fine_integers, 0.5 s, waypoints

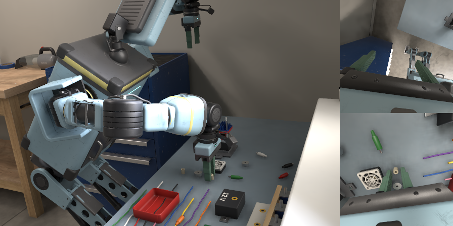R 505 -158 16, 0 0 -100, -10 -99 0, 24. L 309 417 342, 0 0 -100, 0 -100 0, 110. Base. Camera 783 -1174 599, -34 88 -33, 94 33 -9
50539,-15770,1555,31351,-1586,-29,2430,30863,41658,34201,-31405,-13,-20,11000,0,0,0

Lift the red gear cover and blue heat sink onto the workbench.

50647,-15031,5563,31349,-1599,-42,2430,30864,41661,34199,-31405,-11,-20,11000,1,-10,0
